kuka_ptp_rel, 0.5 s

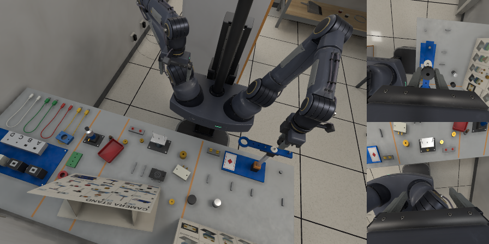R joints -40 -31 4 125 -13 100 42, 155 -201 353, 0 0 -100, 0 -100 0, 110. L joints 3 -8 3 110 -21 79 95, 317 293 322, 0 2 -100, 100 1 0, 32. Torso joints 520. Base. Camera 778 -17 1002, -52 -10 -85, -29 95 7

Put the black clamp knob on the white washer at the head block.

L: PTP_REL {A1 0.78, A2 1.43, A3 -0.92, A4 4.32, A5 -0.78, A6 -5.93, A7 0.65}
L: GRIP(0.6)
